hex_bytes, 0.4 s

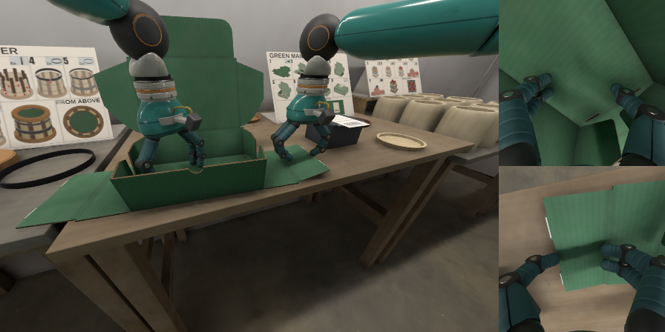R 124 195 370, -1 100 0, -97 -1 -23, 54, tips 0 -39 132, 12 32 131, -12 33 131. L -154 194 303, 0 100 1, -51 1 -86, 86, tips 0 52 146, 12 -51 147, -12 -50 147. Base. Head -15 31. Camera 993, 0 51 86, 100 0 0

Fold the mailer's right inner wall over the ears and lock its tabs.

7FD81F7BC8687F0805B248008227E880080080080080080080080080080080080055C8008008008008008008007F47F3800800800800800
